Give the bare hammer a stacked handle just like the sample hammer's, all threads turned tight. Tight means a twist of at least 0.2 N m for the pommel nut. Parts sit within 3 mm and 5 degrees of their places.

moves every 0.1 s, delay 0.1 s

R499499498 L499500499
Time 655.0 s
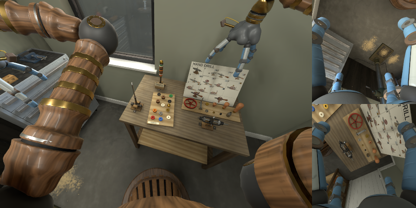C552 R593582395498600508600502501195t500390679i609500679m500609679r391500679e649533302 L351583334498600505588504453195t500610679i610500679m500390679r390500679e451535347

R492504496501498500500t500506500i494500500m500494500r506500500
R482511492503495501500t500512500i489500500m500489500r511500500
R472519487505491503500t500511500i489500500m500489500r511500500
R465525484507488504500t500508500i489500500m500489500r511500500e508523497
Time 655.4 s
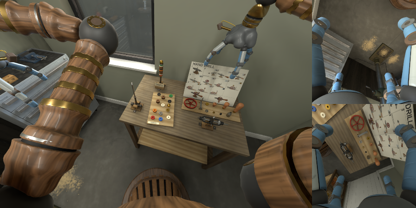C552 R588585393497599511600503507181t500400679i600500679m500600679r400500679e650535302 L351583335498600505588504453195t500610679i610500679m500390679r390500679e452536347

R463527483508486504500t500505500i490500500m500490500r510500500
R463527483508485504500t500505500i496500500m500496500r504500500 L499500498
R463527484508485505500t500506500i497500500m500497500r503500500
R464526485508485505500t500504501i487500501m500487501r513500501e505530499
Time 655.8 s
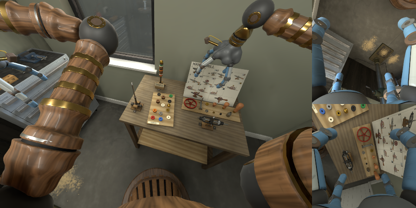C552 R572598386488597520596506528163t500408679i591500679m500591679r409500679e654546300 L351583335498600505588504453195t500610679i610500679m500390679r390500679e452536347

R466525485508485505500t500498500i499500500m500499500r501500500
R466525484508485505500t500499500i500500499m500500499r500500499
R465526484508485504500t500501499i505500499m500505499r495500499
R465526484508485504500e500533502 Le501502501
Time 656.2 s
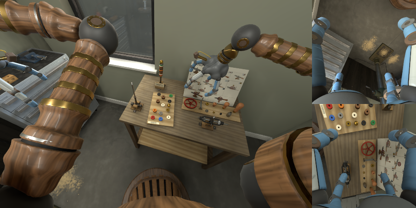C552 R557609380476593528586507550158t500409680i587500679m500587679r413500679e656559299 L351583335498600505588504453195t500610679i610500679m500390679r390500679e452535347

R464527484508485505500e500533500
R462527483508485505500
R463527484507487504500
R466525485506489503500
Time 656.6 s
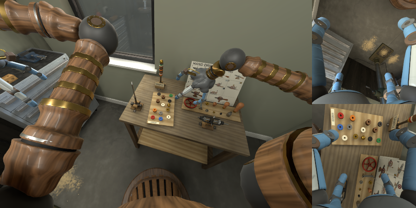C552 R540620374464587532572505569158t500411679i589500679m500589679r411500679e656573300 L351582335498600505588504453195t500610679i610500679m500390679r390500679e451535347

R476517488504492503500
R489506494
hold
R499499499500500500500
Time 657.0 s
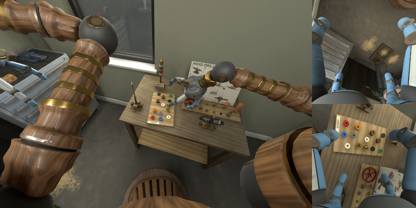C552 R532626371458585533565503576158t500411679i589500679m500589679r411500679e654582301 L351582335498600505588504453195t500610679i610500679m500390679r390500679e452535347

Rt500503500i499500500m500499500r501500500
R498502500501499499500t500509500i494500500m500494500r506500500e500497502
R497505502502499498500t500513500i488500500m500488500r511500500
R495515503504497497500i488500500m500488500r512500500
R493529505507494495500i488500500m500488500r512500500
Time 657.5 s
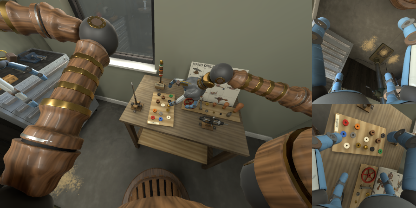C552 R531629372459585534564500577139t500422679i580500679m500580679r419500679e653582302 L351583335498600505588504453195t500610679i610500679m500390679r390500679e452536347

R493537506510493493500t500503500i488500500m500488500r512500500e491518508
R492539506512492492500t500504500i488500500m500488500r512500500e492518507
R492539505512492491500t500506500i495500500m500495500r510500500e491520508
R492539504511492491500t500509500i495500500m500495500r505500500e490521508
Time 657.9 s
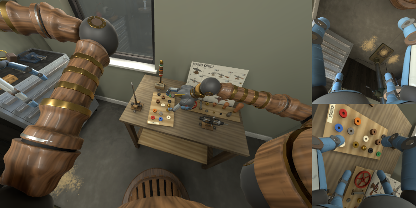C552 R528646375463583542554482582120t500427679i566500679m500566679r434500679e650590304 L351583335498600505588504453195t500610679i610500679m500390679r390500679e452536347

R490539505511492491500t500501500i498500500m500498500r501500500e489523508
R489540505512492492500t500508499i484500498m500484498r514500498e487524507
R489537505510493493500t500503500i497500500m500497500r502500500
R490531505508494494500t500505500
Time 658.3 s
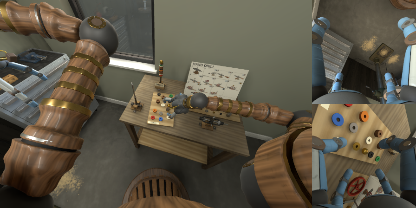C552 R525664378468580551540462583103t500435678i557500678m500557678r443500678e646600307 L351583335498600505588504453195t500610679i610500679m500390679r390500679e452536347

R492519504505496496500
R496508501t500502500
hold
Ri501500500m500501500r499500500
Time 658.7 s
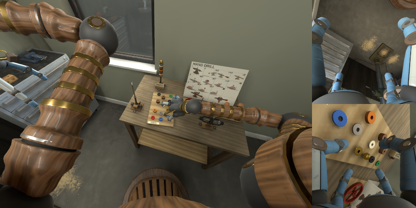C552 R522671380469578554534456583103t500438679i561500679m500561679r439500679e642606309 L351583335498600505588504453195t500610679i610500679m500390679r390500679e452536347

R500498499
hold
hold
R499498499
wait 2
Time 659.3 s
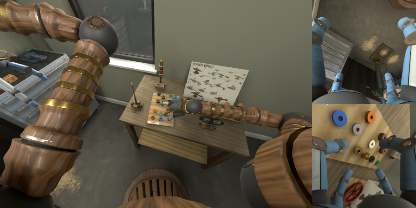C552 R522670380469578554535456583104t500438679i561500679m500562679r438500679e642606309 L351583335498600505588504453195t500610679i610500679m500390679r390500679e452536347

R499500500i499500500m500499500r501500500
R495505506t500506500i494500500m500494500r506500500
R491511513t500511500i488500500m500488500r512500500e489505513
R490513515t500512500i488500500m500488500r512500500
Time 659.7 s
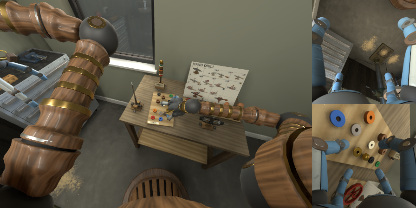C552 R521672382469578554535456583097t500442679i558500679m500558679r442500679e641607310 L351583335498600505588504453195t500610679i610500679m500390679r390500679e452536348

R491512513t500512500i488500500m500488500r512500500
R493509508501500500500t500512500i488500500m500488500r512500500
R496507504t500512500i488500500m500488500r512500500
R498505501t500512500i488500500m500488500r512500500
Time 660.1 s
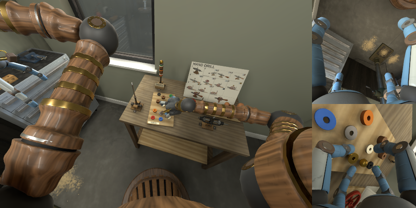C552 R518677387469578555534455583065t500458679i543500679m500543679r457500679e637610314 L351583334498600505588504453195t500610679i610500679m500390679r390500679e452536347

R499504500t500501499i497500499m500497499r503500499
Rt500505498i492500497m500492497r508500497
Rt500504500i495500500m500495500r505500500
R500499499t500502501i497500501m500497501r503500501
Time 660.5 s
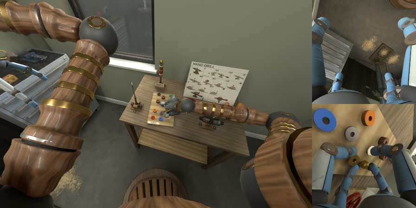C552 R517679388469578555535455583048t500466678i533500677m500533677r466500678e636611314 L351583335498600505588504453195t500610679i610500679m500390679r390500679e452536347

Rt500498501i502500501m500502501r499499501
Rt500501499i498500499m500498499r503498498
R499498499t500506497i493500497m500493497r508499496
R499492499
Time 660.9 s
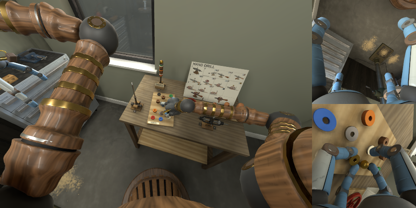C552 R518679388469578555535455583046t500466679i531500678m500531678r467501678e636611314 L351583335498600505588504453195t500610679i610500679m500390679r390500679e452536347

R497483499t500506498i495500498m500495498e499489509
R490472499r506496498e496484517
R482463499500499500500i498500499m500498499e491482523
R475458500500498500500r506495498e486481528
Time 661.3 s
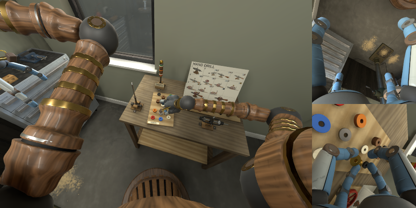C552 R515670388469578555534455583037t500468678i525500676m500525676r469503677e636607317 L351583335498600505588504453195t500610679i610500679m500390679r390500679e452536347

R470458501500497500500e481481531
R466460501500496499500e475482534
R465461501500496499500e474480534
R464462501500496500500e473480532
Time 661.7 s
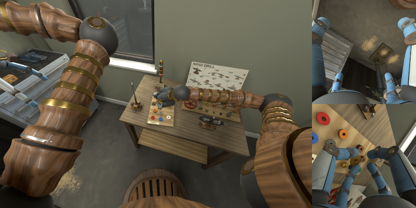C552 R501652388467578553530455584037t500468678i524500675m500524675r469503678e628599330 L351583334498600505588504453195t500610679i610500679m500390679r390500679e452536347

R464461501501496501500e473480529
R465461501501496501500e472478527
R466460501500496500500t500505498r506494498e471477526
R467460501500496500500e470476524
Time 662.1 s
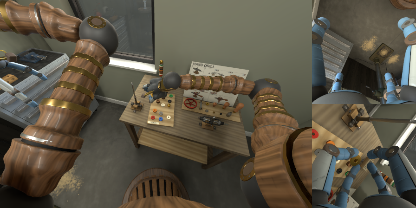C552 R486635389463578551525455586036t500468678i524500675m500524675r469503678e617589343 L351583334498600505588504453195t500610679i610500679m500390679r390500679e452536347

R467460501500496500500e470475522
R467459502501497500500e470476520
R468460502501497501500e470477517
R473466501e475480513
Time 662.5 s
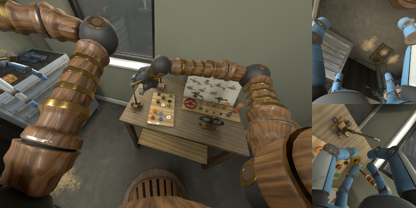C552 R471618390461578549520455587036t500468678i524500675m500524675r469502678e603578353 L351583334498600505588504453195t500610679i610500679m500390679r390500679e452536347

R479473500e479485510
R488484500500500500500
hold
hold
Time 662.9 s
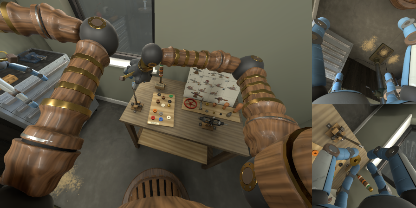C552 R464609390461578548520456587036t500468678i524500675m500524675r469502678e594571358 L351584334498600505588504453195t500610679i610500679m500390679r390500679e452536347

hold
hold
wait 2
R501500498
hold
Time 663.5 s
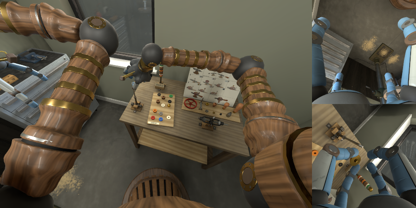C552 R464609390460578549520455587036t500468678i524500675m500524675r469502678e594571357 L351584334498600505588504453195t500610679i610500679m500390679r390500679e452536347

hold
hold
R490501507
R481502515
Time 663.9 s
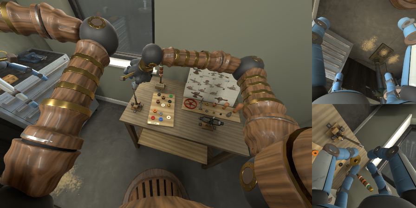C552 R464610391460578549520455587036t500468678i524500675m500524675r469502678e594571357 L351584334498600505588504453195t500610679i610500679m500390679r390500679e452536347

R478505517
R480507515e481502506
R486508509
R493507504
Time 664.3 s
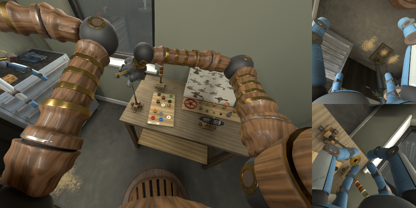C552 R455612398461578548520456588036t500468678i524500675m500524675r469502678e586571360 L351584334498600505588504453195t500610679i610500679m500390679r390500679e452536347

R498507501
R500507499
R501506499
R501507499
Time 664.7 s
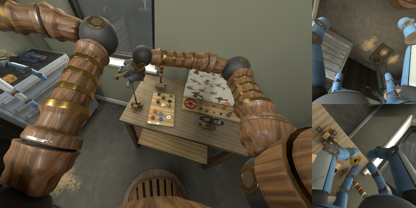C552 R453616399461578549520455587036t500468678i524500675m500524675r469502678e584573361 L351583334498600505588504453195t500610679i610500679m500390679r390500679e452536347

R501511499
R500516498e500509499
R500526498e501514498
R501535499e501521497
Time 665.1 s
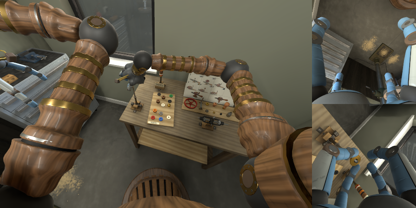C552 R453622399461578549520455587036t500468678i524500675m500524675r469502678e585577360 L351583334498600505588504453195t500610679i610500679m500390679r390500679e452536347

R501541499e502528495
R501542499e500527495
R500541498e501527494
R501538498e501525494
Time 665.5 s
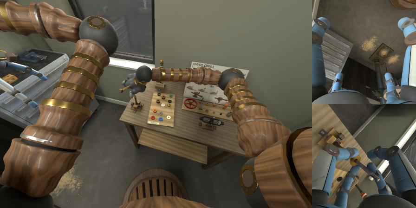C552 R453640399460578549520456587036t500468678i524500675m500524675r469502678e585587358 L351583334498600505588504453195t500610679i610500679m500390679r390500679e452536347

R501527499e500516496
R501516499e500509498
R501506499
hold
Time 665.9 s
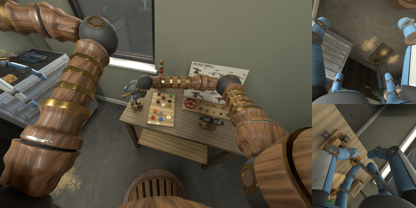C552 R454651399460578549520455587036t500468678i524500675m500524675r469502678e585594357 L351583334498600505588504453195t500610679i610500679m500390679r390500679e452536347

hold
R500500499t500504499i501500501m500500501r505496498
Rt500493503i516500506m500512505r492496504
Rt500472508i559500511m500533509r456496509
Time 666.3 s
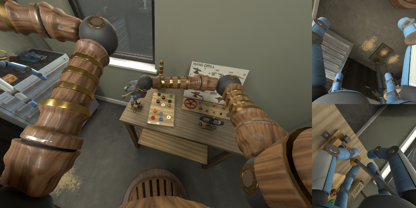C552 R454651399460578549520455587037t500468678i525500676m500525676r468502678e585594357 L351583334498600505588504453195t500610679i610500679m500390679r390500679e452536347

Rt500446507i586500501m500564507r411497495
Rt500441499i597500477m500567500r410501483
Rt500460495m500541497r433501473
Rt500476494i532500480m500527494r468501480
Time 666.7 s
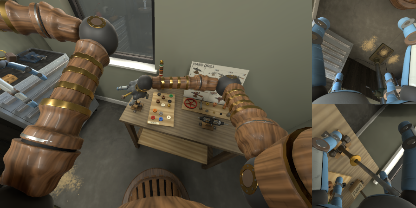C552 R454651399460578549520456587164t500408684i625500673m500592684r377499675e585595357 L351583334498600505588504453195t500610679i610500679m500390679r390500679e452536347

Rt500487497i513500489m500513496r487500489
Rt500493498r495500496
Rt500495498r497500497
R501499498t500506499i501500499m500498499r494500494
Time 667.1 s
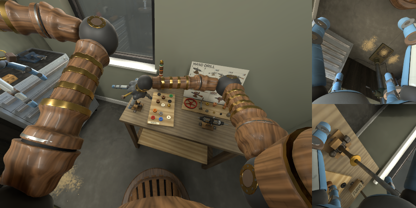C552 R454651399460578549520455587195t500391680i645500658m500609679r360500663e585595357 L351583334498600505588504453195t500610679i610500679m500390679r390500679e452536347

R504497495499499499500t500514500m500492500
R508497492498498498500t500513500m500489500
R512498488497497496500t500509500m500489500
R515502485496496495500t500505500m500489500
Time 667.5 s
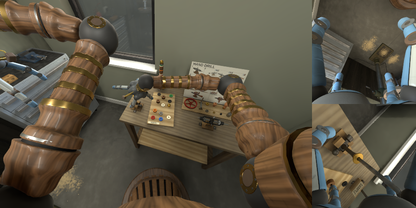C552 R456651397461580546517457589175t500404679i646500657m500599679r360500663e587593356 L351583334498600505588504453195t500610679i610500679m500390679r390500679e452536347

R516506485496495494500t500504500m500489500e509489500
R517509485495494493500t500505500m500489500
R516511486494494493500t500506500m500489500
R514512487494495493500t500507500m500489500
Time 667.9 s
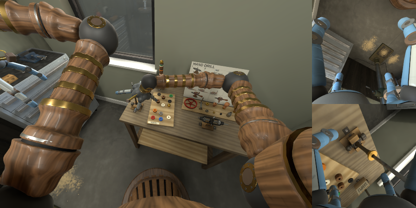C552 R463654390466586538506462592155t500410679i646500657m500585679r360500663e591589356 L351583334498600505588504453195t500610679i610500679m500390679r390500679e452536347

R514512488495495493500t500508500m500489500
R513512489495494493500t500508500m500489500
R513513489494494493500t500508500m500489500
R513513488494495493500t500508500m500488500e498493502
